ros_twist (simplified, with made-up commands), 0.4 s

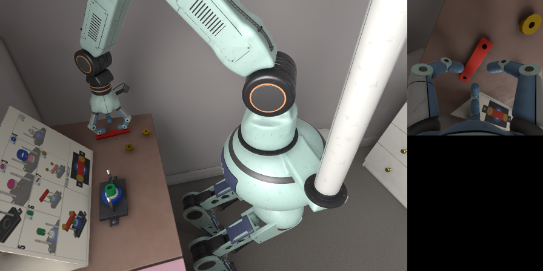R 386 -233 35, 0 0 -100, -21 98 0, 46, tips 0 -31 132, 27 16 133, -27 15 133. Base. Camera 247 471 610, -20 -72 -67, -97 22 5

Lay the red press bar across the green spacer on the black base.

twist: {linear: {x: -0.001, y: 0.002, z: -0.017}, angular: {x: 0.00, y: 0.00, z: 0.02}}
gripper: {position: 0.047}
thumb: {thumb_x: 0.000, thumb_y: 0.000, thumb_z: 0.000}
index: {index_x: 0.000, index_y: 0.000, index_z: 0.000}
middle: {middle_x: 0.000, middle_y: 0.000, middle_z: 0.000}
cmd_vel: {linear: {x: 0.000, y: 0.000}, angular: {z: 0.000}}
